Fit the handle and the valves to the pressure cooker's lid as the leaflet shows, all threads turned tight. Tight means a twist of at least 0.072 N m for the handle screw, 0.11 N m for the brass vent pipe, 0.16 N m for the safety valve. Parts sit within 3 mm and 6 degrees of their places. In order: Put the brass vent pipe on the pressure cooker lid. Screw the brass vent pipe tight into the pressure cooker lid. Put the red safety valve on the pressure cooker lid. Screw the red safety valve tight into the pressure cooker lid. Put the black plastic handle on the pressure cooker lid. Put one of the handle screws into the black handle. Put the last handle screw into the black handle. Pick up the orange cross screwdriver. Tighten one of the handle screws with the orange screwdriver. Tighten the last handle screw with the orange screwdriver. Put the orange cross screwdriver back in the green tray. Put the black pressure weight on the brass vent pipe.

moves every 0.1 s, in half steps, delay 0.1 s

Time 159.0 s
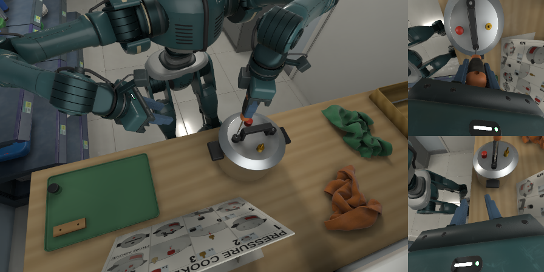C559 R484609327560571537553500415039e388588344 L537607332500600499473499404033e578562394

L500504500503614501500
L500504500502616499500e500514494
L498504501502616499500
L498504501500614500500
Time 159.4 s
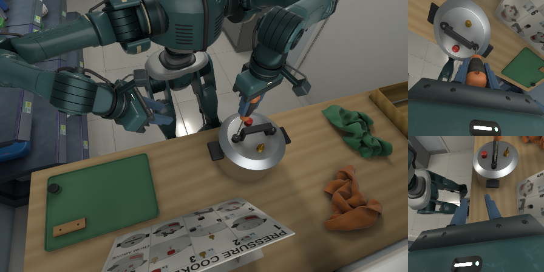C559 R484609327560571537553500415039e388588344 L537607332500600499409500458033e579566392

L498504501501614502500
L500504500503608501500
L498504501502568499500
hold
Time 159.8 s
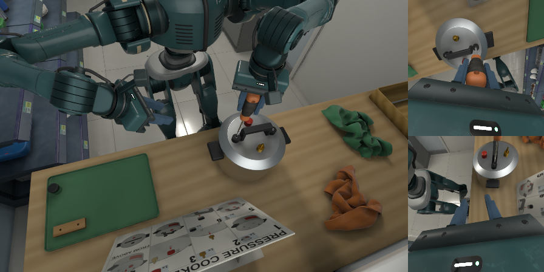C559 R484609327560571537553500415039e388588344 L537607332500600500404500528033e579569391

hold
hold
L501496502
L501488502503494501500
L501486502503454501500
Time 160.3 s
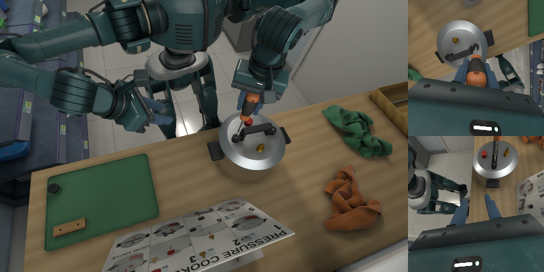C559 R484609327560571537553500415039e388588344 L537606332500600500404500527033e579568391

L500494500500410500500e495480506
L500498500499390498500
L500498500500386500500
L500500500500388500500
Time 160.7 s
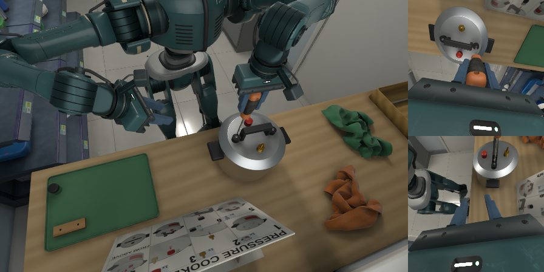C559 R484609327560571537553500415039e388588344 L537605332500600500412500453033e578565393

L501500502500388500500
L501498502500386500500
L500498500502386499500
L500500500502388499500e494480506
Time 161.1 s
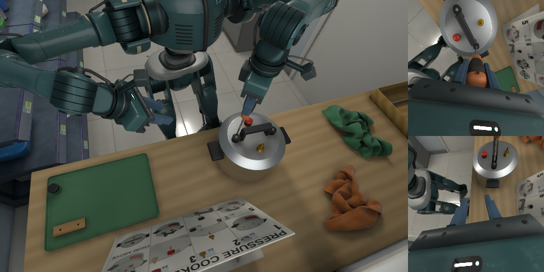C559 R484609327560571537553500415039e388588344 L537605332500600500479500402033e578562394

L500500500499388498500
L499500503499386498500
L499500503500386500500
L500500500500388500500
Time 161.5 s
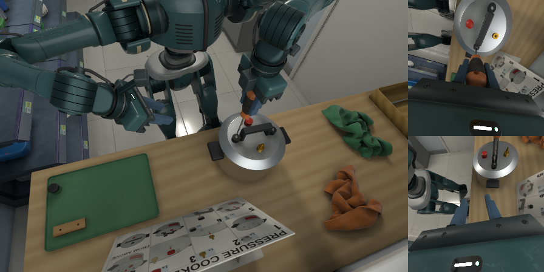C559 R484609327560571537553500415039e388588344 L537605332500600500561500421033e577558395

L500498500502388499500e486476509
L499498498500386500500
L500498500499386498500
L500500500501388497500
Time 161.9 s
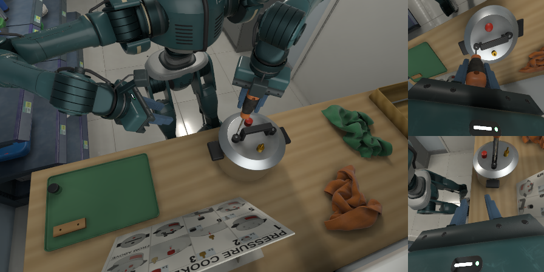C559 R484609327560571537553500415039e388588344 L537605332500600500600500495033e574553397

L500500500502388499500
L499500498500386500500
L500500500499386498500e480474510
L498500501499388498500
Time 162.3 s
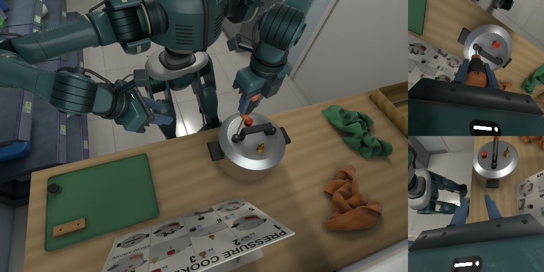C559 R484609327560571537553500415039e388588344 L536605332500600500569500573033e570548399

L500498500500394500500
L500500500500434500500
L499500498500478500500
hold
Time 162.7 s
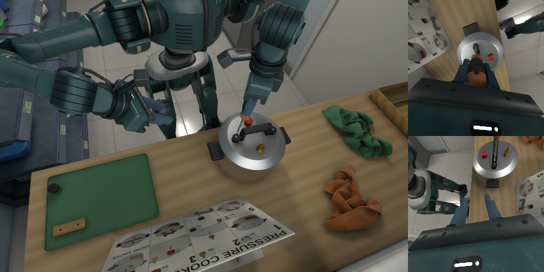C559 R484609327560571537553500415039e388588344 L536605332500600500524500597033e568545400

hold
L503504501
L503508501
L502510499
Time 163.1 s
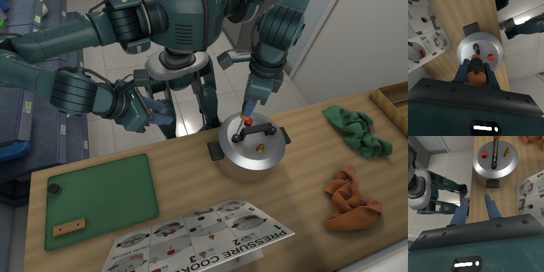C559 R484609327560571537553500415039e388588344 L537606332500600500525500597033e568546400

L500510500500508500500
L501506502502548499500
L501504502502590499500
L501504502502610499500e517520493
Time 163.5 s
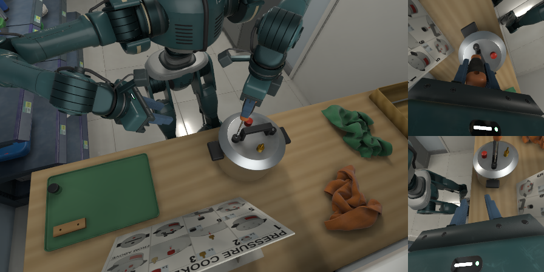C559 R484609327560571537553500415039e388588344 L536607332500600499557500582033e570548399

L501504502503614501500
L501504502503614501500
L501504504500614500500
L501504504500616500500
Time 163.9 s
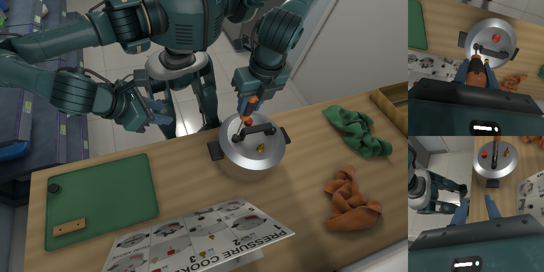C559 R484609327560571537553500415039e388588344 L537607332500600499599500511033e574553397

L501504502502616499500e510520491
L502504499503614501500
L503504501503614501500
L501504502502614499500
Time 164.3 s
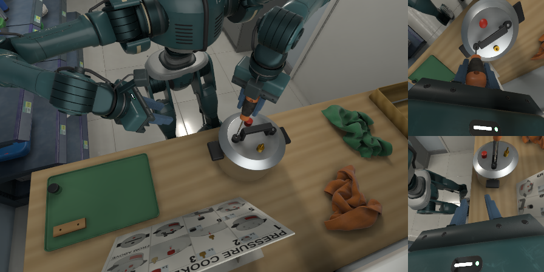C559 R484609327560571537553500415039e388588344 L537607332500600499573500431033e577557395

L501504502502614499500
L501504502502616499500e505518494
L501504502502616499500
L501504502502614499500
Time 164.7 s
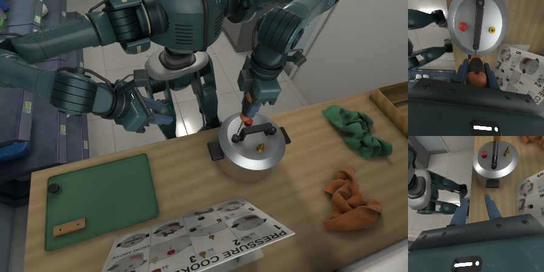C559 R484609327560571537553500415039e388588344 L537607332500600499494499400033e578561394

L500504500502614499500
L502504499503614501500
L500504500503614501500e503514495
L501504502500616500500
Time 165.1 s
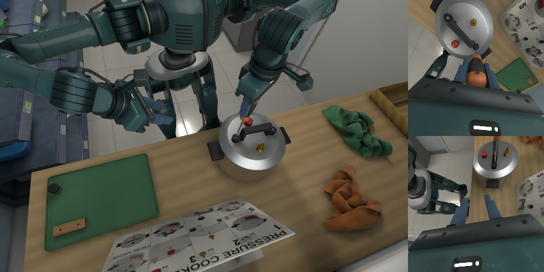C559 R484609327560571537553500415039e388588344 L537607332500600500421500439033e579565393

L499504503500616500500
L500504500502614499500
L500504500502606499500
L500504500502568499500
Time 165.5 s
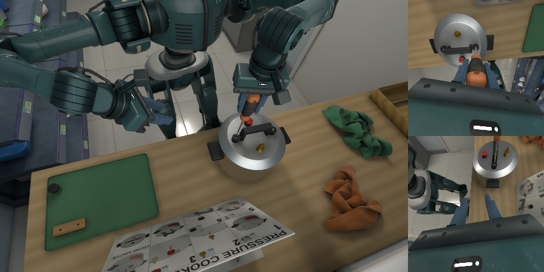C559 R484609327560571537553500415039e388588344 L537607332500600499402500519033e579568391

hold
hold
hold
L501496502
L501488502502494499500
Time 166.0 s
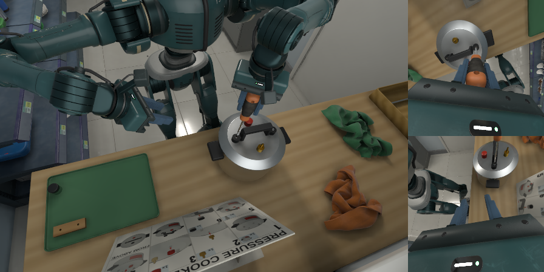C559 R484609327560571537553500415039e388588344 L537607332500600500404500529033e579569391

L501488502502452499500
L498494501500408500500
L500498500500392500500e499480509
L502498499500388500500
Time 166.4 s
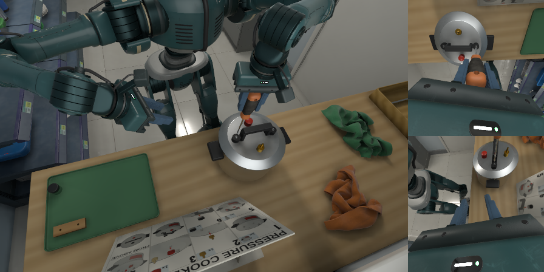C559 R484609327560571537553500415039e388588344 L537606332500600500404500473033e578566392

L500498500499386498500
L500500500499388498500
L501500502500388500500
L501500502500386500500
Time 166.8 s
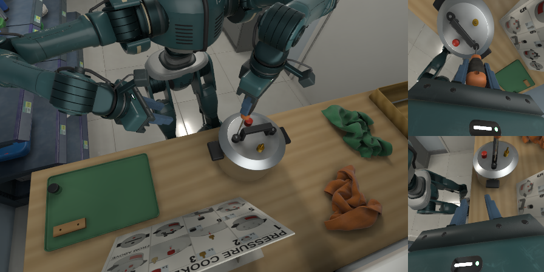C559 R484609327560571537553500415039e388588344 L537605332500600500458500409033e578562393

L501500502500386500500
L498498501500388500500e492476509
L500498500500388500500
L500500500500386500500
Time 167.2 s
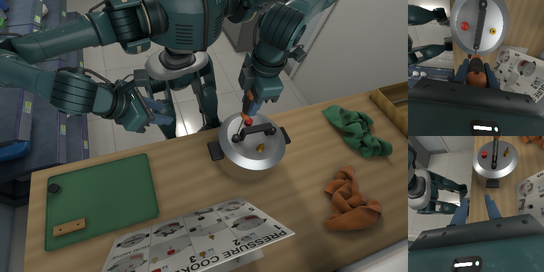C559 R484609327560571537553500415039e388588344 L537605332500600500542500409033e577558395

L500500500502386499500
L498498501501388497500
L498500501499388498500
L500500500500386500500e488476510
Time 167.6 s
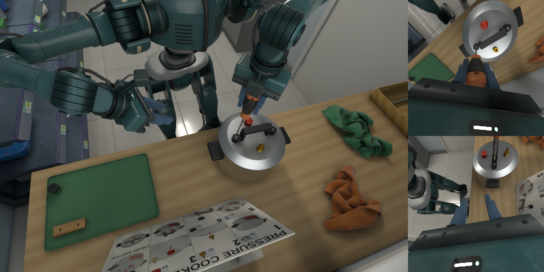C559 R484609327560571537553500415039e388588344 L536605332500600500596500473033e575554396

L500500500500386500500
L500498500499386498500
L500498500499388498500
L499500498500388500500
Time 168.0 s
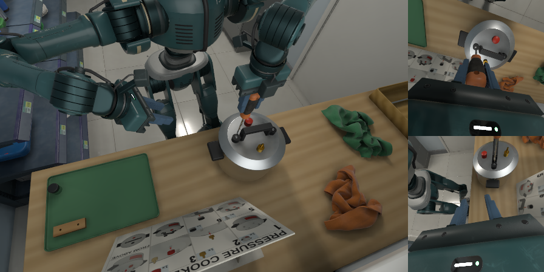C559 R484609327560571537553500415039e388588344 L537605332500600499583500556033e572549398

L499500498502386499500
L500500500502394499500e475478508
L500500500500436500500
L500498500500478500500
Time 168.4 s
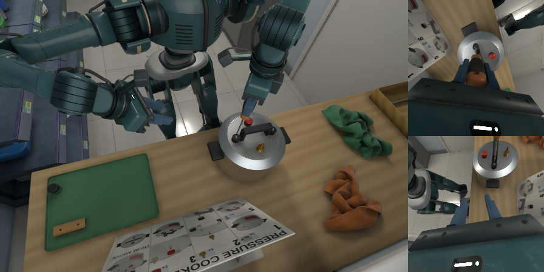C559 R484609327560571537553500415039e388588344 L536606332500600500526500597033e567545400

hold
hold
L500504500
L499510498
